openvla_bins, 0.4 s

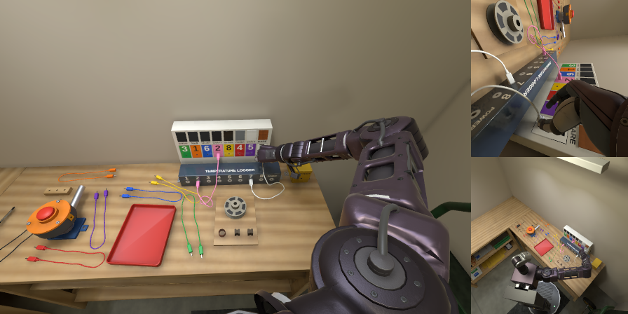R 113 5 798, -1 3 100, -100 1 -1, 13, tips 13 22 105, 13 57 105, 5 36 62, -8 34 55, -19 34 49. Base. Head -37 46. Camera 725, 0 -69 -72

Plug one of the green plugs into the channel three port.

130 152 91 128 128 128 39 128 128 128 128 128 128 128 128 128 128 128 128 128 128 128 128 128 128 128 128
